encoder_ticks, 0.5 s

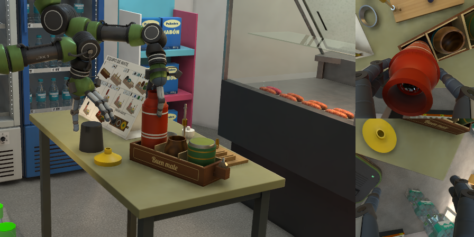R joints -17 -11 110 13 -107 59, 396 -150 176, 32 -27 -91, 71 -57 41, 126, tips 0 -75 146, 12 74 147, -12 74 147. L joints -22 28 63 29 -74 118, 605 -26 192, -2 12 -99, 17 -98 -12, 81, tips 0 49 145, 12 -49 146, -12 -49 146. Torso joints 828. Base. Camera 433 -1788 666, 13 95 -28, 99 -13 5
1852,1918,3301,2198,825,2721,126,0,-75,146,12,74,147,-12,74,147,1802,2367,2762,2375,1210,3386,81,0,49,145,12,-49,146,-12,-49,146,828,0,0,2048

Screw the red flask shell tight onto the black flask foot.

1852,1919,3301,2198,825,2721,126,0,-75,146,12,74,147,-12,74,147,1801,2489,2551,2352,886,2676,66,0,18,140,12,-23,144,-12,-25,144,827,0,0,2048
